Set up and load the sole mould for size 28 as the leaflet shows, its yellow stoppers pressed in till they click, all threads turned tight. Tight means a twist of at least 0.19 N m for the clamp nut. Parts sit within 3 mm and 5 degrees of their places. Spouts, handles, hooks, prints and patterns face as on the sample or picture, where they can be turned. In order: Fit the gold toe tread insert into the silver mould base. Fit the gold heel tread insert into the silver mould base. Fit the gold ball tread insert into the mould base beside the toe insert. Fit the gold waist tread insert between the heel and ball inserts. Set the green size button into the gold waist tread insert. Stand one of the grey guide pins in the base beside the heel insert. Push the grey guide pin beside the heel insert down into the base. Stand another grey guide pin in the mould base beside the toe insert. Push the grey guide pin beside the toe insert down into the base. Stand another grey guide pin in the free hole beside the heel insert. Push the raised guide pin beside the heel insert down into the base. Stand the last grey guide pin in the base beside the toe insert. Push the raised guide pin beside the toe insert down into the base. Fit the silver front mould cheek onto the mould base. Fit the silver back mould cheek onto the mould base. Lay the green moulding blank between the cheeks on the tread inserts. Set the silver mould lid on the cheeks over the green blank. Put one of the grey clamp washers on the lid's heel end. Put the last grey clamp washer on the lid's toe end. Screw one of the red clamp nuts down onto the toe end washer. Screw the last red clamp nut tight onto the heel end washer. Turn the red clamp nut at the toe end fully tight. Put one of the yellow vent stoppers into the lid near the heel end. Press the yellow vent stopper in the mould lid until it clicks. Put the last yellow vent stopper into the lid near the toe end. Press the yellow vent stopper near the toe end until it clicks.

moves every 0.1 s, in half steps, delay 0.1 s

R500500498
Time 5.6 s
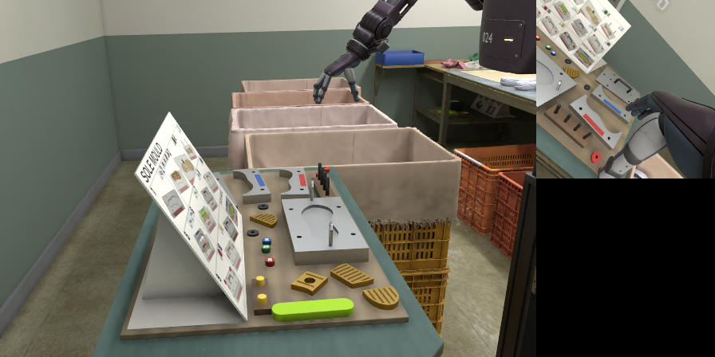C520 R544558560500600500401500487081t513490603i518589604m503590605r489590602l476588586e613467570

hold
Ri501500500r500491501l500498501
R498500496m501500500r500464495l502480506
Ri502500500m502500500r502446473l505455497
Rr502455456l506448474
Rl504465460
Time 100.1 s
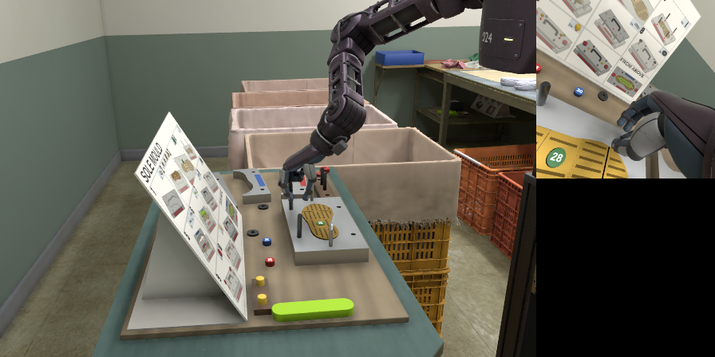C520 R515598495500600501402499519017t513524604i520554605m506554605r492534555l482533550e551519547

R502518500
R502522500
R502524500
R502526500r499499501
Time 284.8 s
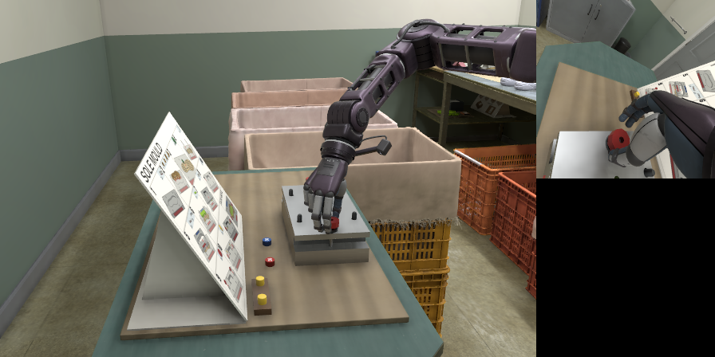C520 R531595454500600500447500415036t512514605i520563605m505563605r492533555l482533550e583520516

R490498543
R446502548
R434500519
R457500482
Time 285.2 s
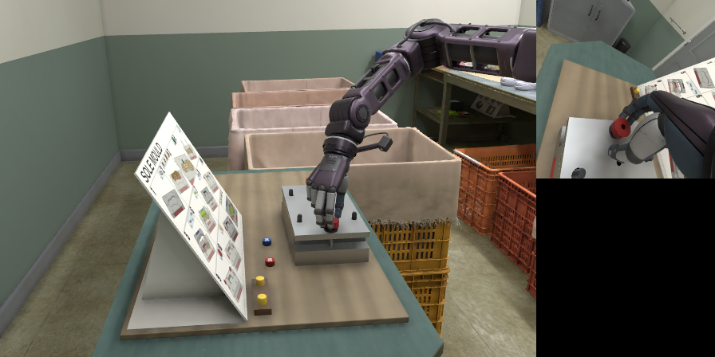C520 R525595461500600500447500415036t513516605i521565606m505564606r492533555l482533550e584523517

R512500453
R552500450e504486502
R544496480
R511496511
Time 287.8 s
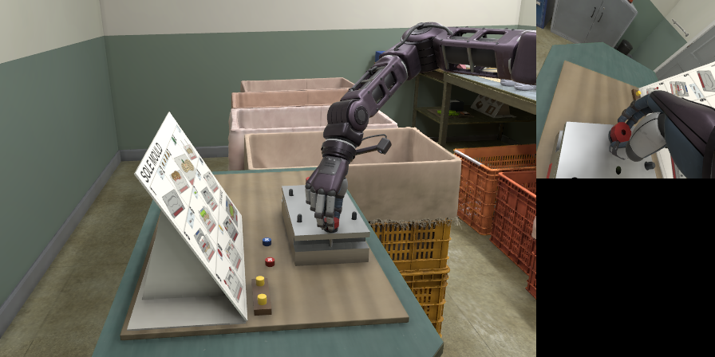C520 R528595457500600500449500414024t513520605i520557606m505557606r492533555l482533550e584523517

Rt501516495i499494498m500494497r500501499l500500499
R502500500502508500500t503530488i498488495m499488494r500500498l500500498
R502498500500518500500t504537483i497482494m499483493r500500497
R500498498500528500500m499483493l501500498
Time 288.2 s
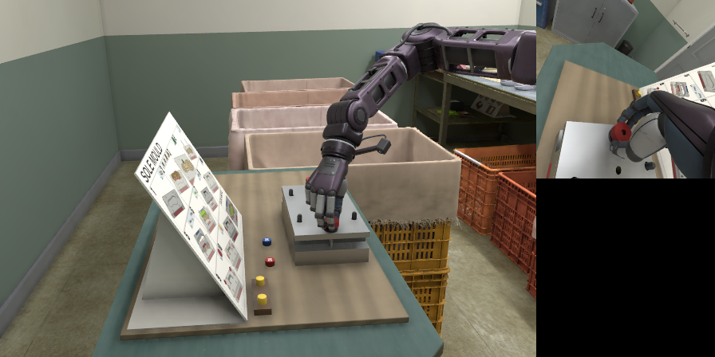C520 R528596457500600500447500415021t513523604i520556605m505557605r492534554l482533549e584522517

R500498498500536500500t503531487i497484495m500484493r500500498l501501498e508494505
R500498498502538500500t502526490i498486495m500486494r500500498
R498498500500540500500t503524491i498488496m500487495r500500498l500500498
R498498500500540500500t505528489i498486496m500485494r500500498l500500498
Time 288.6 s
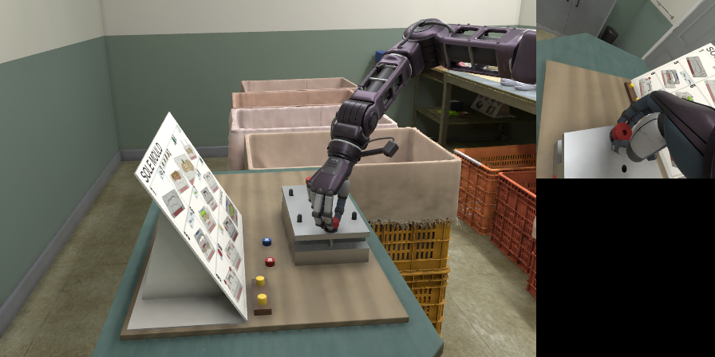C520 R529596457500600500430500429020t511523604i520555605m505557605r492534552l483534546e585522517

R498498500500542502500t506531486i498485495m500484493r500500498
R498498500502542502500t507534484i497483494m499482492r500500498l500500498
R498498500500540500500
R498498500500540500500r499501498l500501499
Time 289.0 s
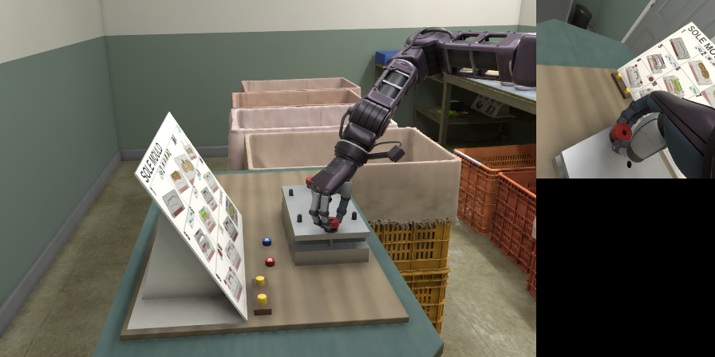C520 R529596457500600500413500450020t511523604i520555605m505557605r492533549l482534544e586528518

R498498502500540500500l500501499
R498498502502540500500
R498498502500542500500
R498498502500536500500
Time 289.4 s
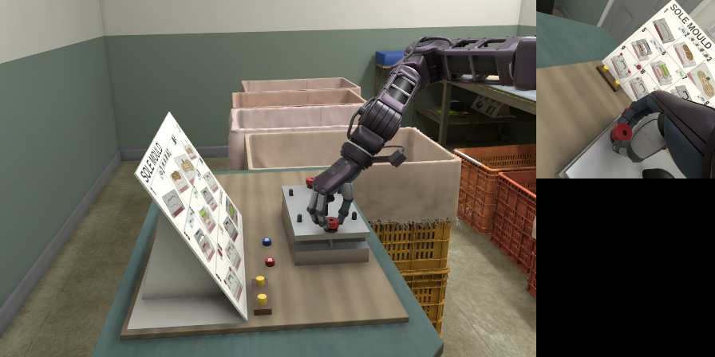C520 R528596457500600500404500473020t510523604i519555605m504557605r491534548l482535543e585532518

R498498504500528500500t510534484r500501499
R500500500500492500500
hold
hold
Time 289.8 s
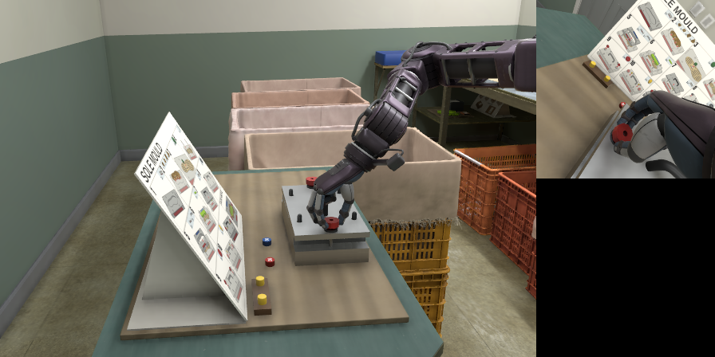C520 R528596456499600499402499480020t509523604i519554605m504557605r491535547l482535543e586532518

hold
hold
R500498500502514498500t511535483r500501500
R500498502502530498500
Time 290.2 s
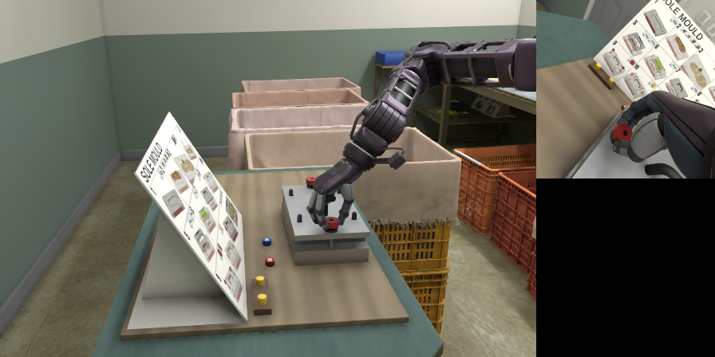C520 R528596456500600499402499480020t509523604i519554605m504557605r492535547l482535543e585533517

R500498502502540498500
R500496504504538500500
R500496504504526500500
R500498504502514500500
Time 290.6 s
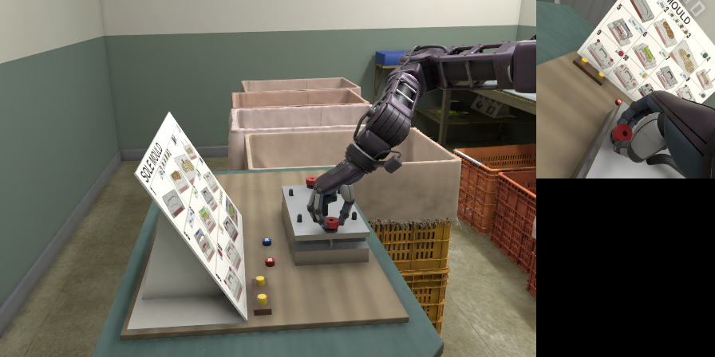C520 R528596456500600500400500502020t509523604i519554605m504557605r492536547l482535543e582535515

hold
Rt513535483m500481491
hold
R500498502502506498500e494494498
R500498500502514498500e488492495
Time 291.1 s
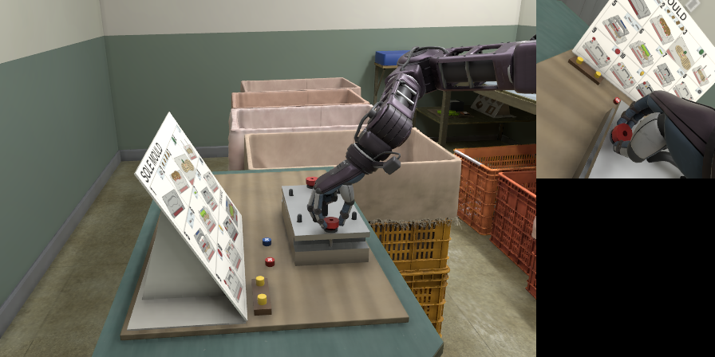C520 R528596456500600500400500504020t509523604i520554605m505557605r492536547l482535543e582535515

R500498500502520500500
R500498500500522500500t514535483
R502498500500518498500e487494491
R502498502500512498500
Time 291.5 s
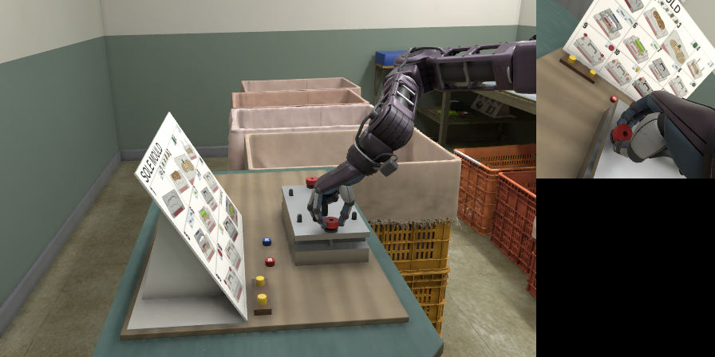C520 R528596456500600500401500515019t509523604i519553605m505557605r492536547l482535543e579535513

hold
Rt515535483
R502498502
R502498502502504498500
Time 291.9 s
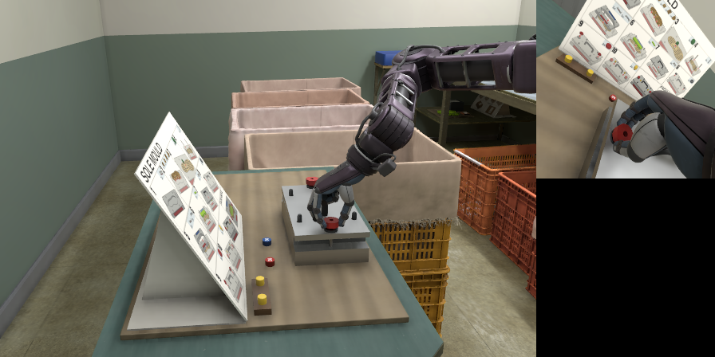C520 R528596456500600500401500516019t510523604i519553605m505557605r492536547l482535543e579534513

R502498500502510498500
R502498500502516500500e487492491
R502498500502514500500
Rt515535482m499481490
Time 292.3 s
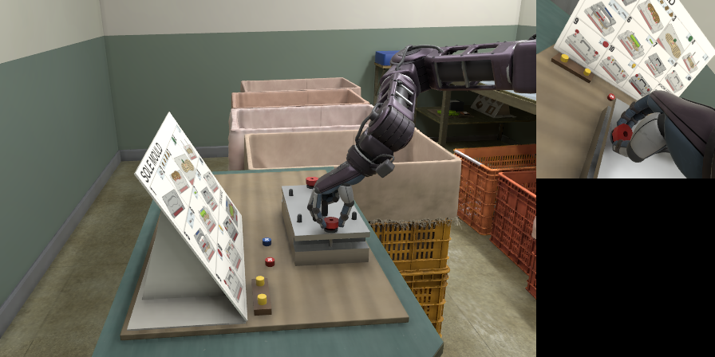C520 R528596456500600500403499522019t510523604i519553605m505557605r492536547l482535543e577533511

hold
hold
Rt507519494i499492497m501490496
Rt498500500i501500500m501500500
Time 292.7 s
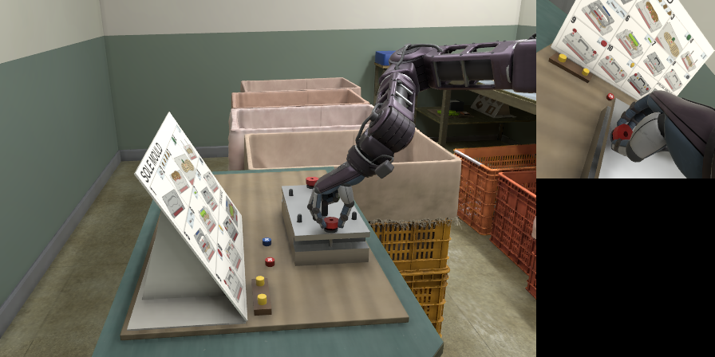C520 R528596456500600501403500523019t513523604i519553605m503557605r492536547l482535543e577533511

Rt498498500i500502500m501502500
R502498500t498496500i499504500m500504500
Rt500492500i500509500m500508500r500500501l500500501
Rt501492500i500510500m501507500r500497503l501498502
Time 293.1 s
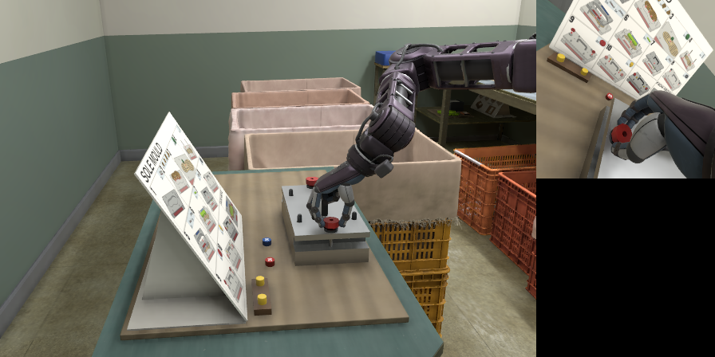C520 R528595456500600501403500524029t510518604i519558605m504561605r492536547l482535543e577533511

Rt502496500m501502500r500498505l500499504
Ri500502500r500499503l500499503
Rt501501500r500500502
Rt501501500r500500502l500500501
Rl500500501
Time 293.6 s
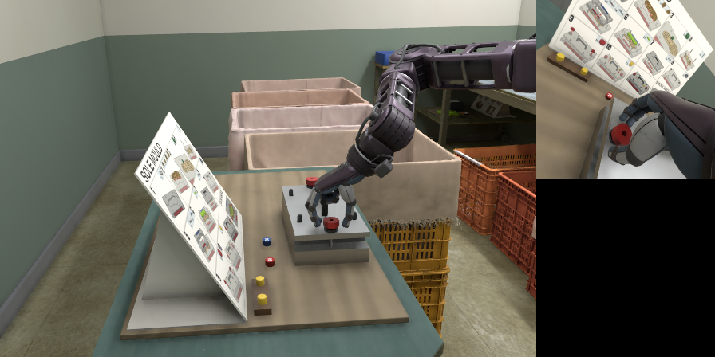C520 R528595456500600501403500524036t513515604i520564605m505564605r492534553l482533547e577533511

Rl500500501
Rr500500502l500500501
R500496498l500500501
R500482498r500500502l501500501e498480500
R502464502l501500501e502464504
R502444522500494500500
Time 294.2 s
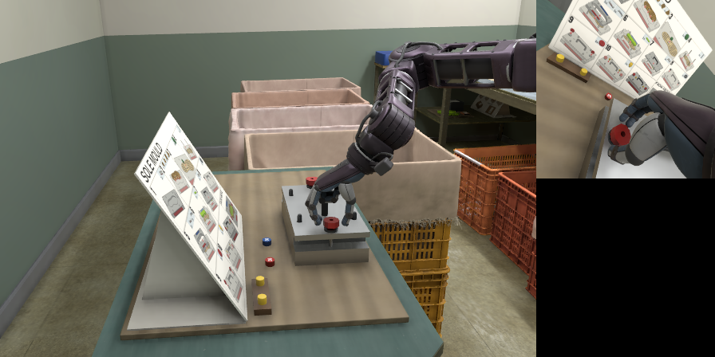C520 R528592457500600501403500524036t513515604i520564605m505564605r492534555l482533549e576530511

R502436548500486500500l500500501
R500442578500476500500
R498458600500470500500
R493478612500464500500
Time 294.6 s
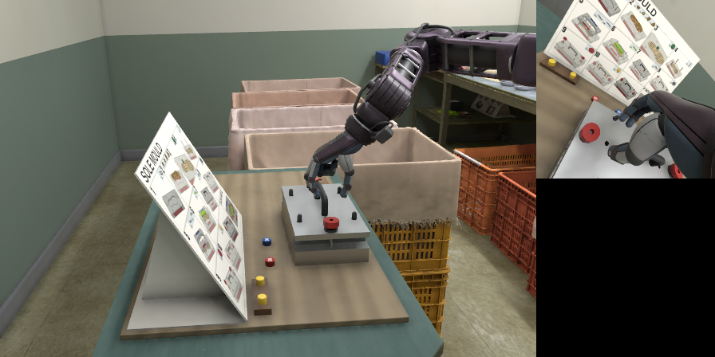C520 R528582470500600501401500511036t513515604i520564605m505564605r492534555l482533550e591523521

R486492615500462500500
R485504613500460500500
R485510613500460500500
R488514615500462500500e539498509
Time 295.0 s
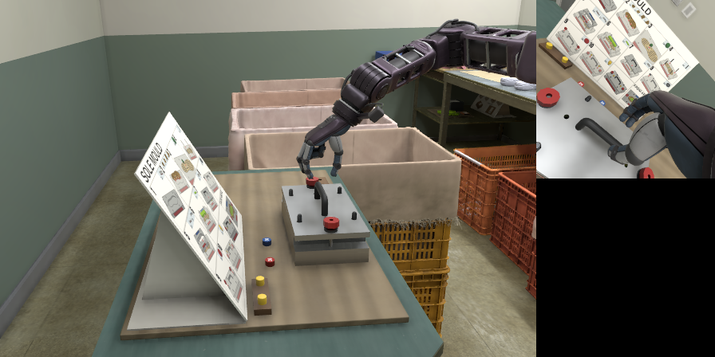C520 R526582492501600500401501485036t513515604i520564605m505564605r492534555l482533550e606523527

R491518612502466500500
R494524598502472502500
R498532576502476500500
R500532546500486500500
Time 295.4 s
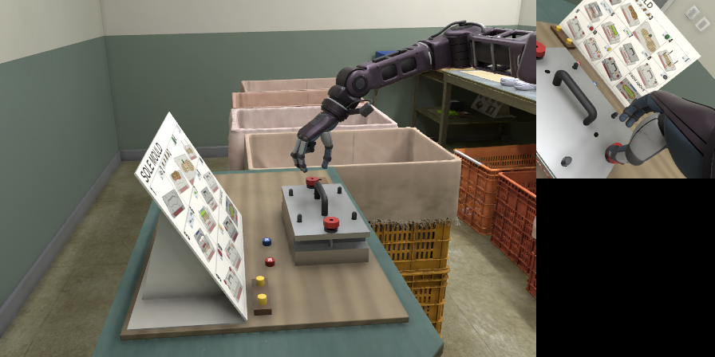C520 R524587512500600500406500467036t513515604i520564605m505564605r492534555l482533550e609525527

R500528522500492500500
R502518504
hold
hold
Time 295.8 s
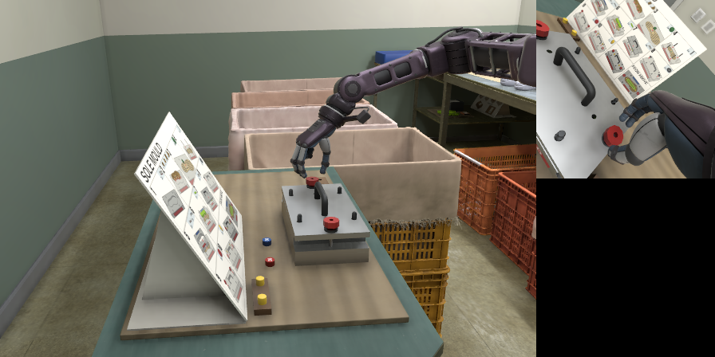C520 R525591515500600500407500463036t513515604i520564605m505564605r492534555l482533550e608527527

hold
hold
hold
R498496496
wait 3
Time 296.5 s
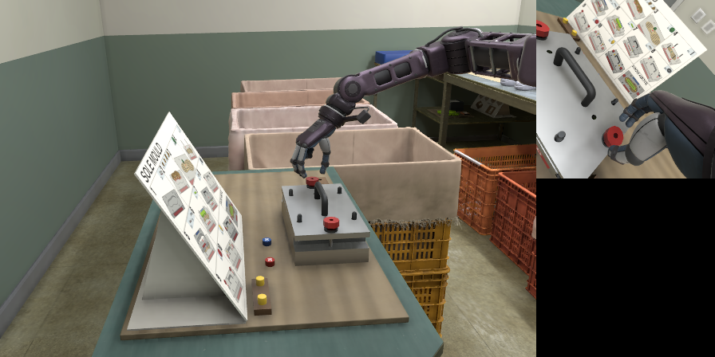C520 R524590515500600500407500463036t513515604i520564605m505564605r492534555l482533550e608526527

R502518498t500501500m500499500
R500532498i500499500
R500530498
R498514500502500500500
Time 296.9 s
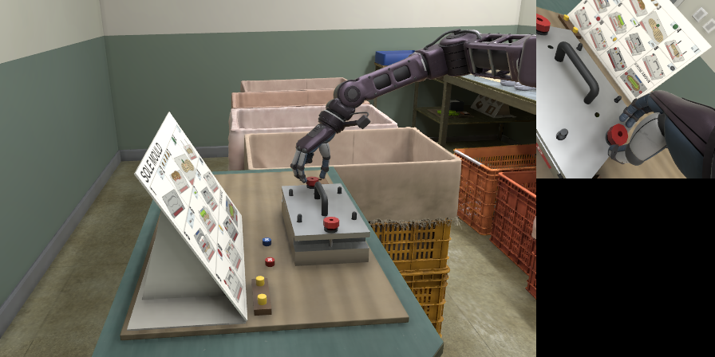C520 R524595515500600500407500463035t513515604i520563605m505563605r492534555l482533550e607528527

R483502513
R472498518
R487498483
R517498443e510484505
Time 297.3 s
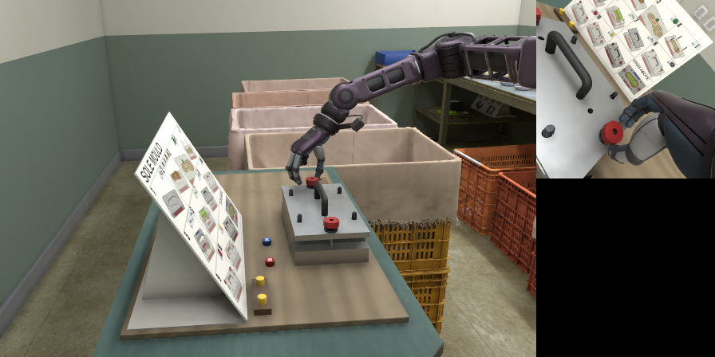C520 R521595516500600501407500463036t511515604i520563605m505563605r492534555l482533550e604529526

R542498447e533484509
R547496484t505505500e541492511
R521498540e524502506
R490500567t500501500
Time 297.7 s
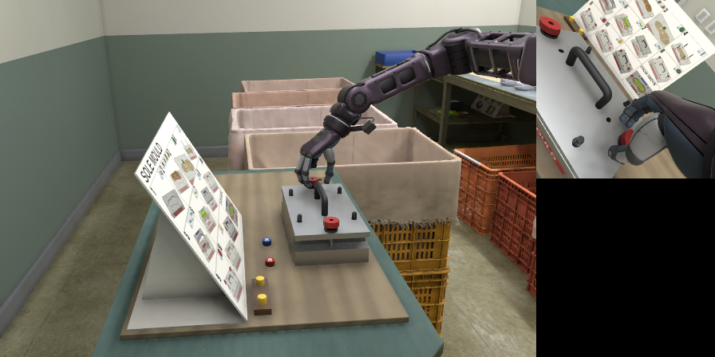C520 R527595512500600501407500463036t513516604i520563605m506565606r492534555l482533550e610527527

R477500538
R485500493m499495499
R494500471i499496500m500499500
R500498480
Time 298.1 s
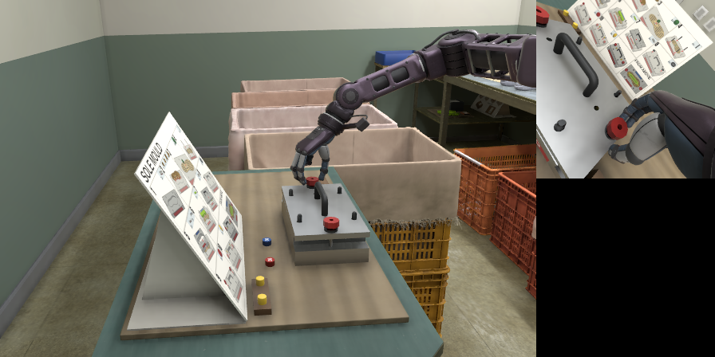C520 R524595515500600500407500463034t512516604i520563605m505562605r492534555l482533550e607527527

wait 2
Ri500501500
hold
Rt500499500m500501500
R502498498500494500500
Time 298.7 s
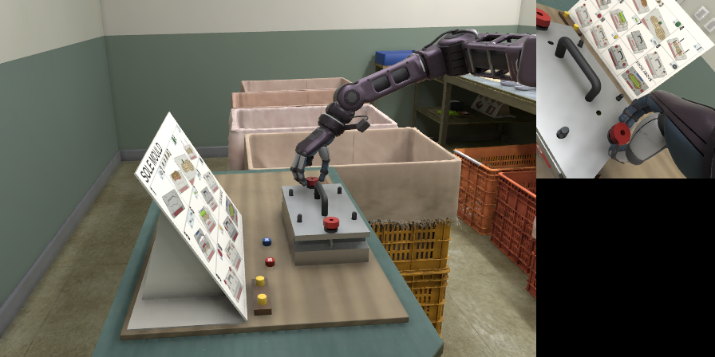C520 R524595515500600501407500463035t512516604i520563605m505563606r492534555l482533550e607527527

R500498498500488500500
R500500496500480500500
R500500496500472500500
R502500498500466500500
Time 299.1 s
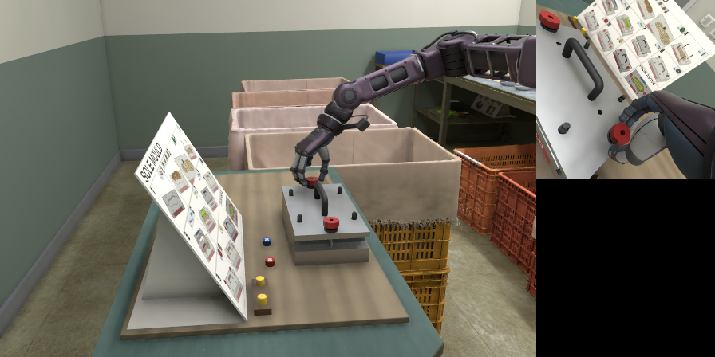C520 R524595515500600501413500450036t512515604i520563605m505564606r492534555l482533550e606529526

R500498498500464500500
R500500498500468500500
R500498498500472502500
R502500498500480500500
